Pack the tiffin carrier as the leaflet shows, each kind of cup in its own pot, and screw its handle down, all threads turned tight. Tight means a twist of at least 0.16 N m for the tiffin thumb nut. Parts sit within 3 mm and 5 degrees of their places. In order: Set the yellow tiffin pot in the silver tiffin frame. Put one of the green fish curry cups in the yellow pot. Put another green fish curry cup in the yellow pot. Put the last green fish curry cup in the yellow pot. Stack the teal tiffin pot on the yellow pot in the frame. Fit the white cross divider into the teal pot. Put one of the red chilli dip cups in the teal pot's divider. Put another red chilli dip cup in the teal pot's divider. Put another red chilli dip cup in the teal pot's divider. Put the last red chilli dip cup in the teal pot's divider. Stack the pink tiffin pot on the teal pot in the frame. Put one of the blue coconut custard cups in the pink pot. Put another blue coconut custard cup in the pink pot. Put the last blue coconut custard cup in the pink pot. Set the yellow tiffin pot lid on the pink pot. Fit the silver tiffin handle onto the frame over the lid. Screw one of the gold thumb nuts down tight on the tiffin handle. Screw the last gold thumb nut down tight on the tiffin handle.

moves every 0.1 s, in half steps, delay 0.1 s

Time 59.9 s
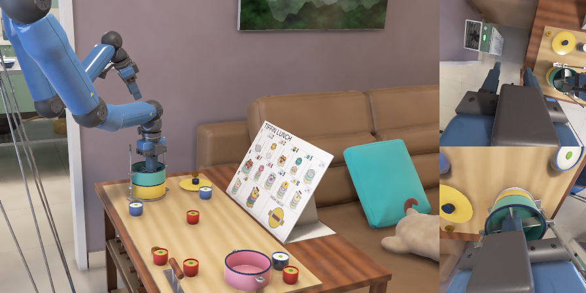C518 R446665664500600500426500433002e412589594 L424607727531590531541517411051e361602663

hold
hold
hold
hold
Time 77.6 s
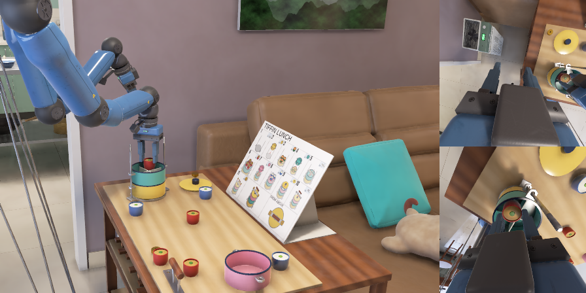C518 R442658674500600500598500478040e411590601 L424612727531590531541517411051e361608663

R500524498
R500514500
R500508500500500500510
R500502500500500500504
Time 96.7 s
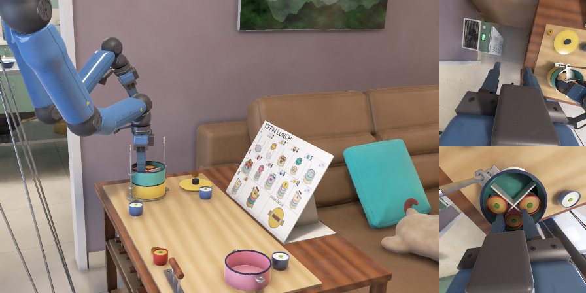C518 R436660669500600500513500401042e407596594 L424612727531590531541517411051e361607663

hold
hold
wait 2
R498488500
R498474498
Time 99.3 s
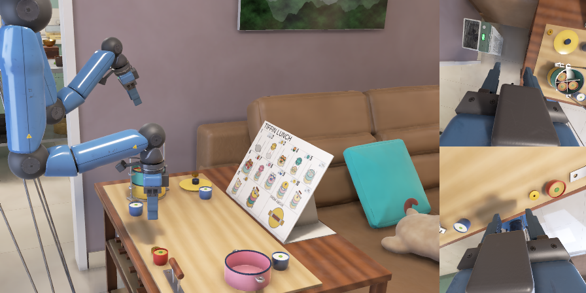C518 R458662575499600502513502401054e383610547 L424612727531590531541517410051e361608663

R526516397
R522516408
R517512430
R513506456
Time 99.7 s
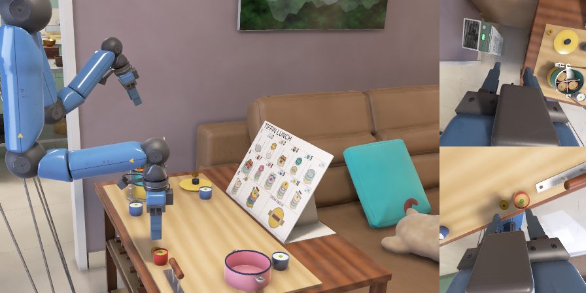C518 R462666556500600502513502401054e383610548 L424612727531590531541517411051e361608663

R508504478
R504502492
hold
hold
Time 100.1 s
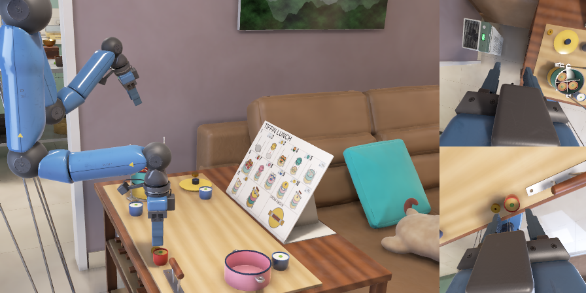C518 R463666553500600501513501401054e383610549 L424612727531590531541517411051e361608663

hold
R500506500
R500516500
R500528502
R500536502
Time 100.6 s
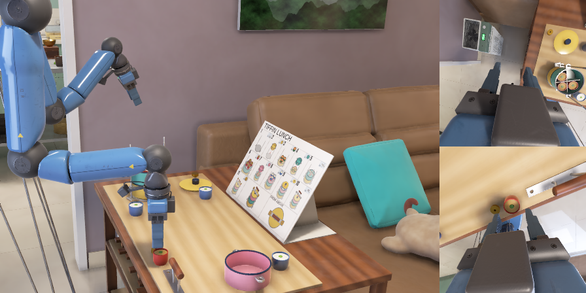C518 R463671553500600501513501401054e384610549 L424612727531590531541517411051e361608663

R500536502
R500530500
R500520500
R500512500
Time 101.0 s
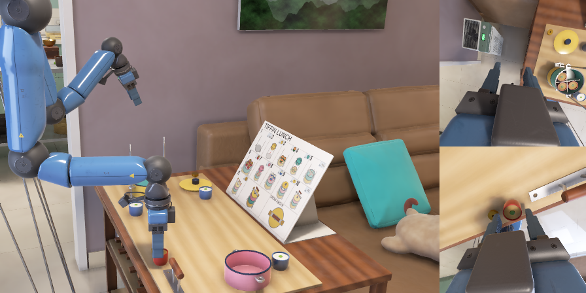C518 R463676553500600501513501401054e384610549 L424612727531590531541517411051e361608663

hold
hold
R500500500500500500478
hold
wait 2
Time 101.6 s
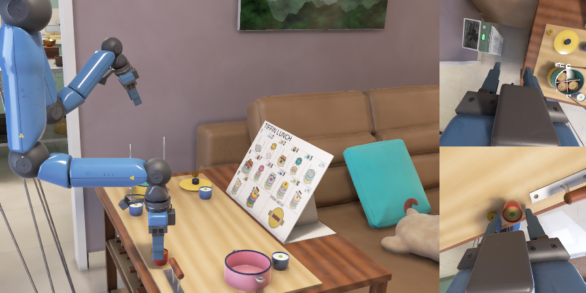C518 R463677553500600501513501401052e384610549 L424612727531590531541517411051e361608663

hold
hold
hold
hold
R498486500
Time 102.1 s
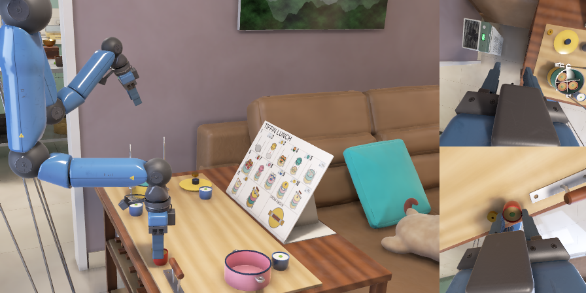C518 R463677553500600501513501401040e384610549 L424612727531590531541517411051e361608663

R498472502
R498456510
R498446522
R495452548
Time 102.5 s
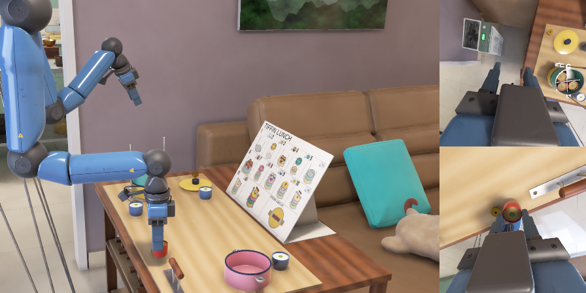C518 R463668556500600500513500401040e383610548 L424612727531590531541517411051e361607663

R492464572
R492472590
R490476598
R488480602
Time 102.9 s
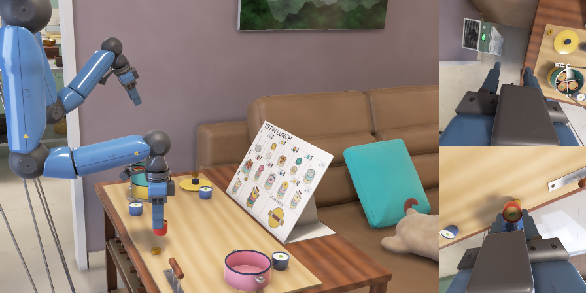C518 R461661574500600500513500401040e386610548 L424612727531590531541517411051e361608663

R488480602
R490480602
R490480604
R488480604
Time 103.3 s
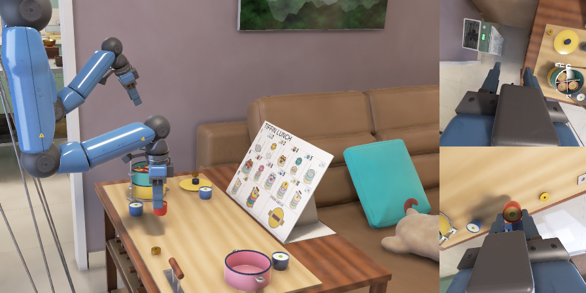C518 R459657596500600500513500401040e393610551 L424612727531590531541517411051e361608663

R488480604
R488480602
R490478602
R490478602
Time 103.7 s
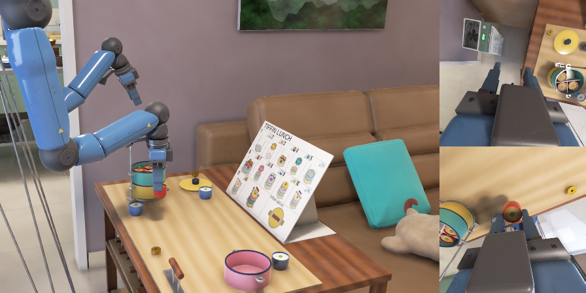C518 R456653619500600500513500401040e402608562 L424612727531590531541517411051e361608663

R490480602
R488480602
R488480602
R484484602
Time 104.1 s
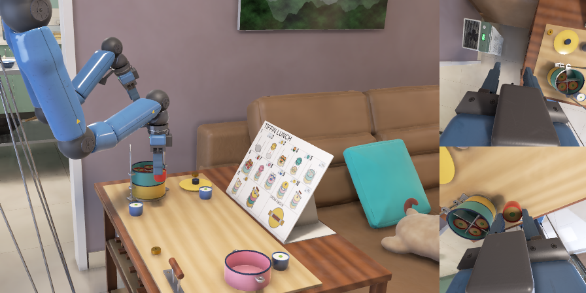C518 R453648644500600500513500401040e409604576 L424612727531590531541517411051e361608663

R482488600
R478494594
R478496586
R483498564
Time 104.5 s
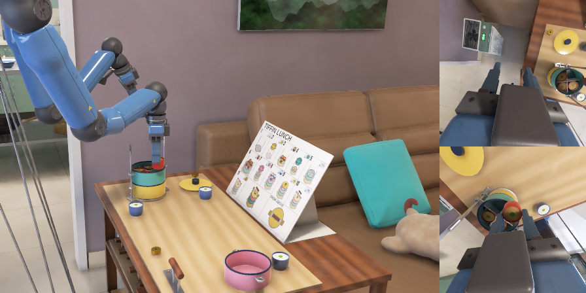C518 R449647662500600500513500401040e412596592 L424612727531590531541517411051e361608663

R491498538
R494500518
hold
hold
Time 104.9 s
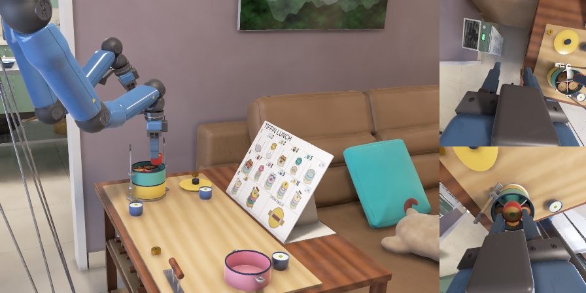C518 R448647668500600501513501401040e413593596 L424612727531590531541517411051e361608663

hold
hold
R500498500
R500500500
R502506500
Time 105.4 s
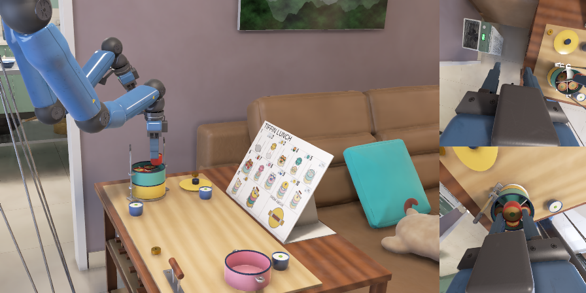C518 R448647668500600501513501401040e413594596 L424612727531590531541517411051e361608663

R504512500
R504522500
R502532500
R500536500
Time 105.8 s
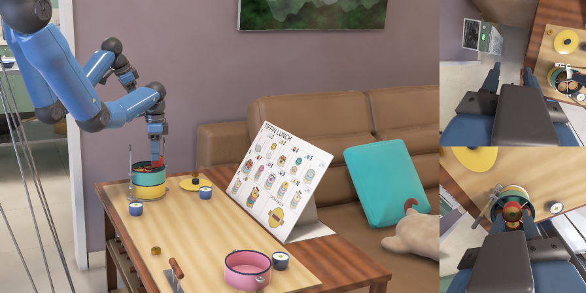C518 R448651668500600500513500401040e413593596 L424612727531590531541517411051e361608663

R500534500
R500530500
R500522500
R500512500
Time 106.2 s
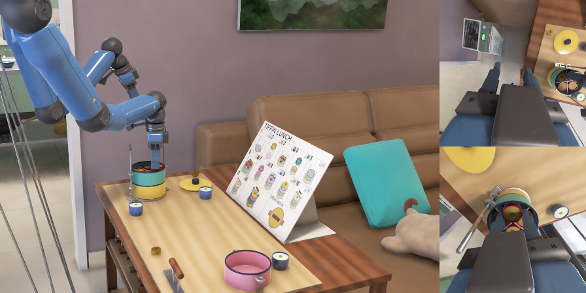C518 R449659668500600500513500401040e413593596 L424612727531590531541517411051e361608663

R500508500500500500510
R500504500500500500504
hold
hold
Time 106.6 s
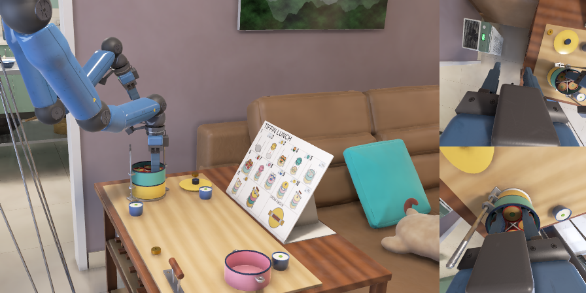C518 R449660668500600500513500401041e413593596 L424612727531590531541517411051e361608663

hold
hold
hold
R500488498
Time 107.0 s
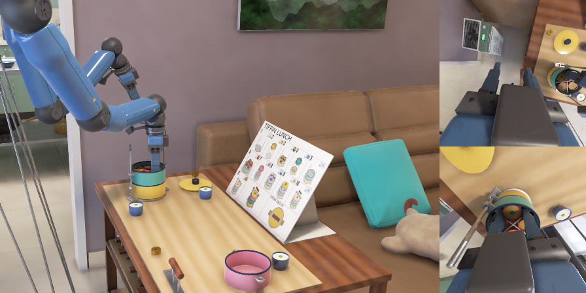C518 R449660668500600500513500401044e413593596 L424612727531590531541517411051e361608663

R500474498
R502458496
R504448490500502500500
R511458470500508500500
